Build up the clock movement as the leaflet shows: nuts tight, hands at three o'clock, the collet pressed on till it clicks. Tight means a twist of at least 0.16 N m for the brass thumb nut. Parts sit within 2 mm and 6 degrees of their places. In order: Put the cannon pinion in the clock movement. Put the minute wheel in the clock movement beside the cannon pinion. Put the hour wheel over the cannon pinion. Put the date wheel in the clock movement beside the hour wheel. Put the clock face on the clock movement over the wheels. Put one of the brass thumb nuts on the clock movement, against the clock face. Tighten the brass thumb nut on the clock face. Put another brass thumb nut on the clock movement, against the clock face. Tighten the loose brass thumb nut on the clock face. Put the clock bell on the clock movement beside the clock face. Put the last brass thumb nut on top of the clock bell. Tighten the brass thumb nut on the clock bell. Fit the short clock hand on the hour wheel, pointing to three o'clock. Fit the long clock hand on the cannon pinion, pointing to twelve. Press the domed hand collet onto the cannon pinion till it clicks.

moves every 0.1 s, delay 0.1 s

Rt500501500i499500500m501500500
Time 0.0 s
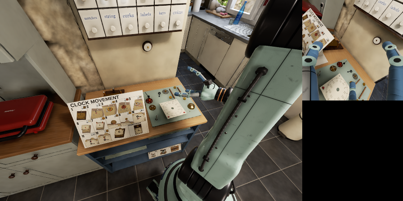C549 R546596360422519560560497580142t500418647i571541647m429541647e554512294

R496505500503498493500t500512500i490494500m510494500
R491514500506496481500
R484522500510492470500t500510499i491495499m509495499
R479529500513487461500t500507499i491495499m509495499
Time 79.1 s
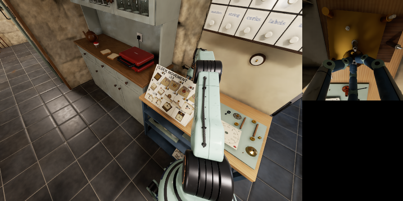C549 R582654433498600501596502528005t500492645i512508647m493506645e560571351

Rt501513492
Rt501512493i474488482m519493488
R500501500502500499500t502509495i476490485m517495491
R499502499504500497500t502508496i478491487m515496492
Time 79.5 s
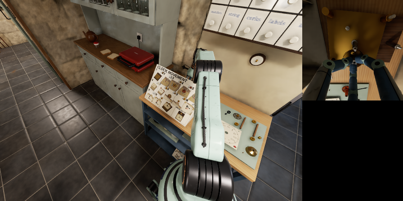C549 R582654433498600503596501528006t500492645i512508647m492506646e560570351

R499502498505500496500t502506497i479492488m514497493
R499501498505500497500t502506497i480492489m513497494
R499501499503500498500t502505497i481493489m512497494
Rt502505497
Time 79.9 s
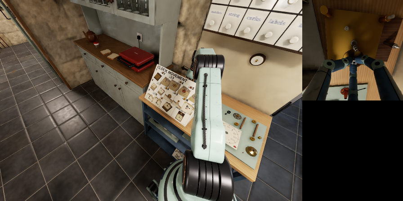C549 R582655433503600509596495528006t500491645i512509647m491507646e557563349

Rt502505498i482493490m512497494
Rt501505498i483493490
Rt501505497
R500501500497500498500t501505497m512498494
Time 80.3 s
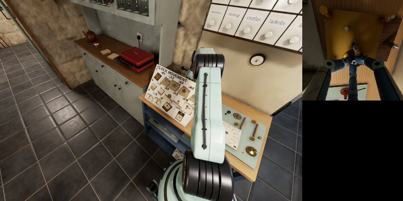C549 R582655433503600509596494528007t500491646i511509647m491506646e557563349

R500503501494500496500t501505497
R500505501t501504498
R500505500499500499500t501504498i484493491
Rt501504498
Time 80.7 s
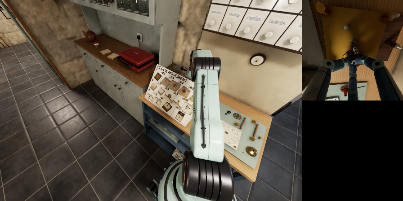C549 R582657433507600504596492528007t500491645i511509646m491506646e557567351

R500502500t501504498
Rt501505498
Rt501505498
Rt501505498
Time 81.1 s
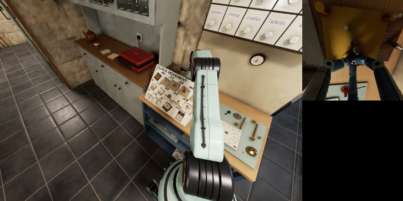C549 R582657433507600504596492528007t500491646i511509646m491506646e557568351

R500504500t501505498
R500508500t501505497
R500509500t501505497
R501508500t501505497
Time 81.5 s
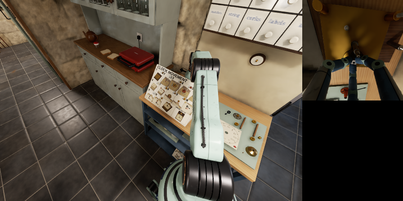C549 R582660433507600504596492528007t500491646i511509646m491506646e557569351

R501506500t501504498
R500505500t501505498i484493491
Rt501505498
Rt501505498
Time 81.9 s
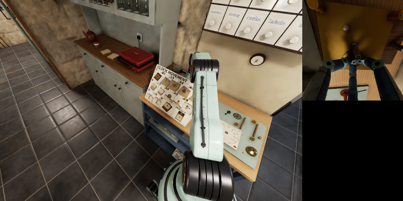C549 R582662433507600504596492528008t500490646i512509647m491506646e557570352

Rt501504498
Rt501504498
Rt501504498i487494493m509498496
Rt500501499i495498497m504499498
Rt500499500i501500500m499500500
Rt500497500i502501500m497502500
Rt500495500i504502500m496503500
Rt500491501i506503500m493504500
R500501500t500490501
Rt500490502i502500500
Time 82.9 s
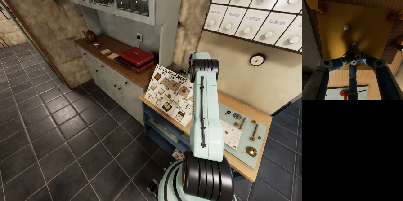C549 R582662433507600504596492528018t500485645i517511647m486509646e557570352

R500500500t500492502i499499500
R500492500t500493502
R500482500i499499500
R501473498501501500500t500501500
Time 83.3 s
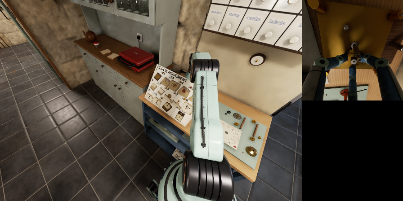C549 R582659433507600504596492528026t500476647i517510647m483510646e557568351

R504471496502501500500t500504500
R511475487507502499500
R518482477512504499500t500503500
R524491468514506500500
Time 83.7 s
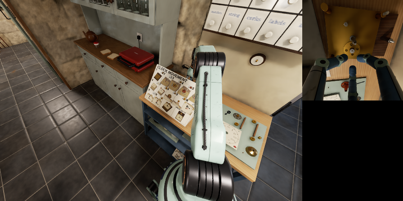C549 R585648429508599512596489524024t500480647i517510647m483510646e557551342

R528499463513507500500
R531503460510508499500
R532505460506508500500
R532507461501508501500
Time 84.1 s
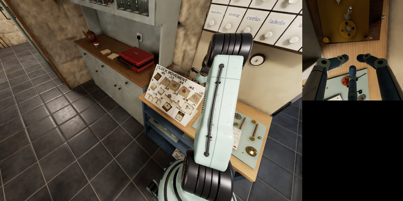C549 R598648414511595528598486512023t500481647i517510647m483510646e561537331

R532509461497508502500
R531511463492508504500
R530515464488508506500
R528517468486507507500
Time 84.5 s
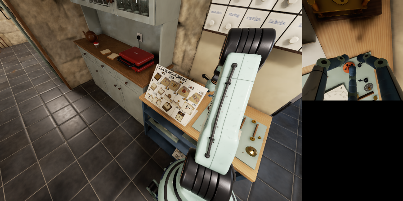C549 R612652396509597520600491500023t500481647i517510647m483510646e569537328

R524517474486506507500
R517519481489504505500
R511521487492503504500
R506514494
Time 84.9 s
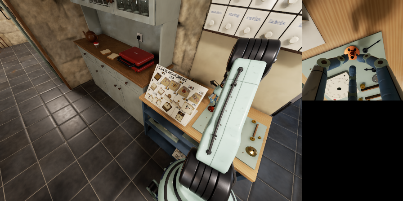C549 R621660385501600503600500493023t500481647i517510647m483510646e578545331

hold
hold
hold
R498509500499500500500t500496500i503501500m497501500
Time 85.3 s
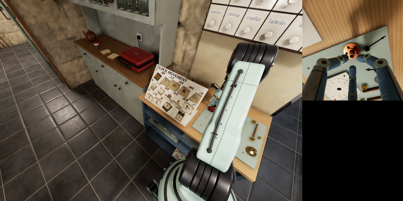C549 R622663384500600501600500492023t500481647i517510647m483510646e578546332

R498518499
R499520500
R499518500i501501500m499501500
R500513500
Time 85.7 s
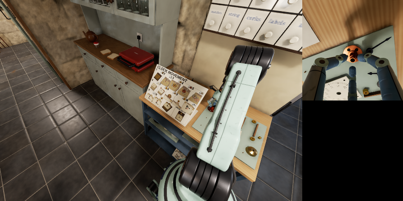C549 R621670384499600499600501492029t500477647i520511647m480511646e580551334

R500509500
R500504500
hold
hold
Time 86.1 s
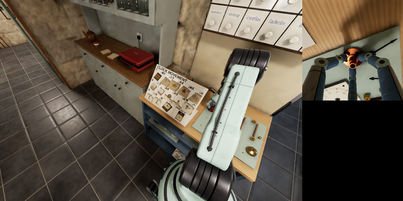C549 R621673384499600500600501492030t500477647i520511647m480511646e580552335

hold
R501500500
R502500499
hold
R500500500
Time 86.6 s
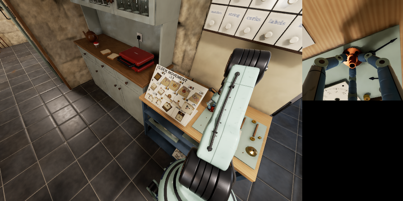C549 R622673384499600500600501492030t500477647i520511647m480511646e580552335

hold
hold
Rt500506500i496497500m504498500
hold
Rt500506500i495497500m504498500
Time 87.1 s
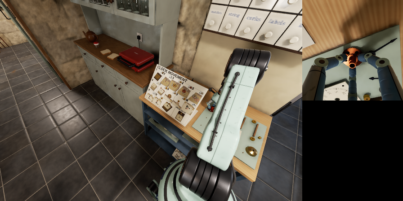C549 R622673384499600500600500492026t500480647i518510647m481511646e580552335

Rt500506500i495497500m504498500
Rt500501500i495498500m504498500
Ri497499499m504498500
Ri500500499m504497500
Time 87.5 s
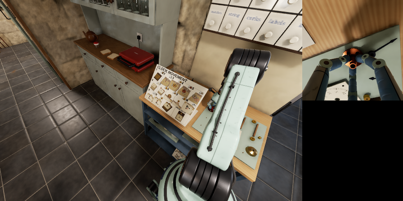C549 R622673384499600500600500492016t500484647i514508647m486508647e580552335

Rt500502499i498499499m500499500
Rt500506498i493496497m505497497
Rt500509496i489494495m508496495
Rt500507497i491495496
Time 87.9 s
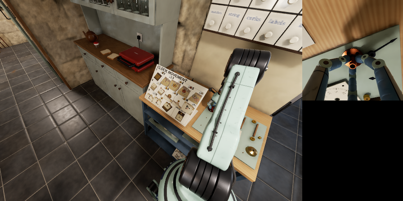C549 R622673384499600500600500492014t500485647i513508647m487507646e580552335

R500499500t500508497i490494495m510495495
R500493500t500508496i489493494m511494494
R500485500
R500479500t500508496i488493493
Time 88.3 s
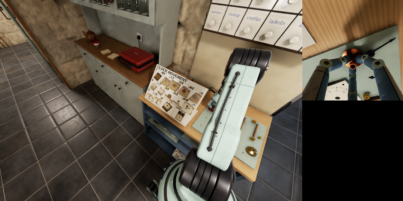C549 R622670384500600500600500492013t500486646i512508647m487507646e580550334

R500477500t500509496i487492493m512494494
R500484500t500510496i485492492m513493493
Rt500511495i484491491m515492492
R500499500
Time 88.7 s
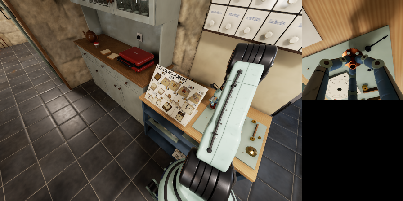C549 R622664384500600500600500492012t500486646i512508647m487507646e578547332

hold
B501500499
B505501490
B513503473
B522505456
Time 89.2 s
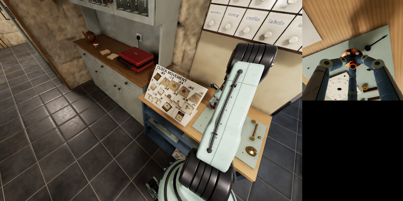C549 R621664384499600500600501492012t500486646i512507647m488507646e578547332

B528507445
B531507439
B529506441
B525505449
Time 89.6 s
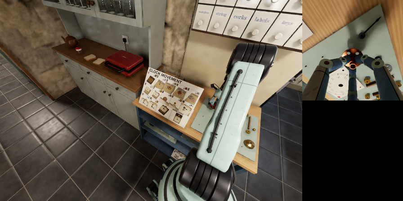C549 R622663384500600500600500492012t500486646i512507647m488507646e579547332

B518504464
B509502482
hold
hold
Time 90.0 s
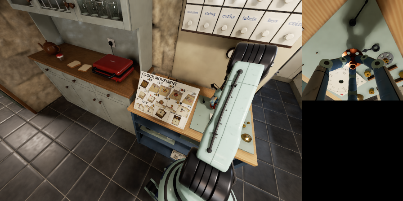C549 R622663384500600500600500492012t500486646i512507646m488507646e579547332

hold
hold
hold
hold
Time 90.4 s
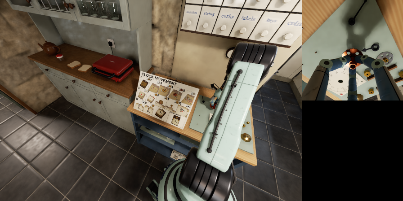C549 R622664384500600500600500492012t500486646i512507646m488507646e578547332

hold
R492492508505501498500
R483484517510502496500m514494492
R475479523513503494500
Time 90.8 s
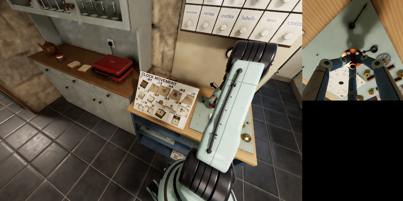C549 R618660388503600507600498491012t500486646i512507646m488507646e574543330

R470477528516504494500
R467477529516504495500
R465477529515504496500
R462479529514504498500t499511494i484492490
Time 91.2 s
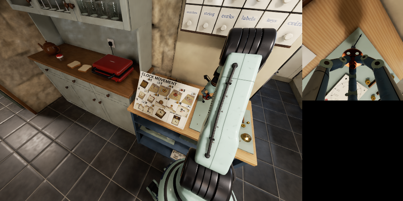C549 R604650401512595530598493484012t500486646i512507646m488507646e562534327

R460481527512504500500
R458485525508504502500
R455488523505504503500
R453490523502504505500
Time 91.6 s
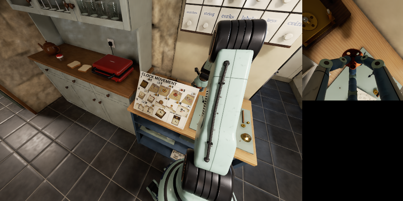C549 R585643413512590541597497477012t500486646i512508646m487507646e552530326

R453492523499504506500
R454493523495503506500
R454493525491503506500
R457493527487504505500
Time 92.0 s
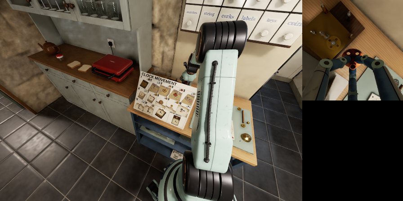C549 R564640423507594534596504471012t500486646i511508646m487507646e544534330

R462494527484504504500
R465495526483504504500
R468498523484504503500
R477507516489502502500t499510495i484491490
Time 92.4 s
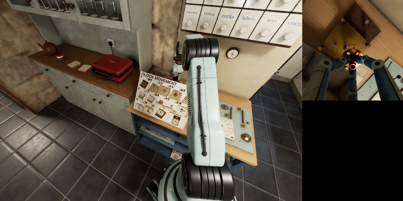C549 R548638434503600509593500464012t500486646i511508646m487507646e540552344

R488514509494501501500
R496510503
hold
R500500500
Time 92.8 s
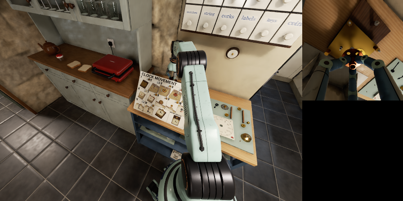C549 R545642436502600503593499463012t500486646i511508646m487507646e539560349

R500500500
R500501500
R500504500499500501500t499510495m516493491
R500508500t499510495
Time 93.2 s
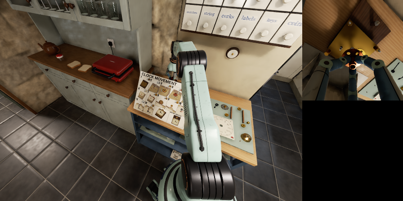C549 R545643436502600503593499463012t500486646i511508646m487507646e540561349

R500510500t499510496m515494492
R499510500t499510495
R499508500t499510495m516493491
R500506500t499510495
